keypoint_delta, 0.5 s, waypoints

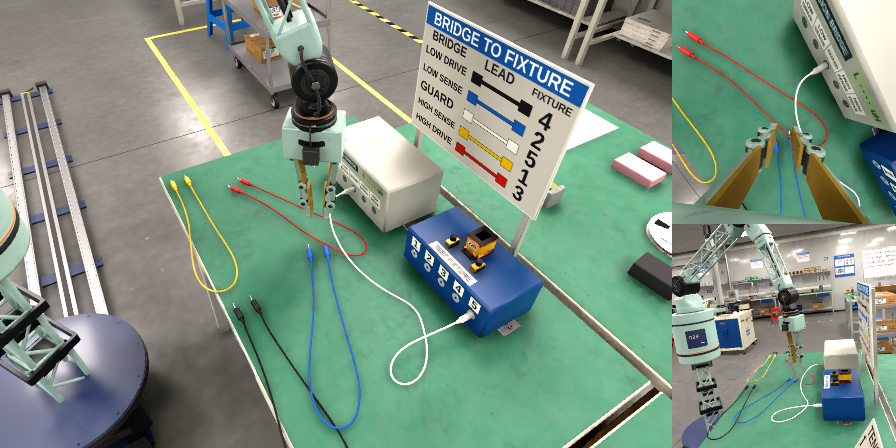R -37 735 795, 1 100 1, 99 -1 -13, 28. Base. Camera 841, 0 71 71, 100 -1 0

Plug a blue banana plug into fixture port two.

R479520459497499483497500512 B500500500
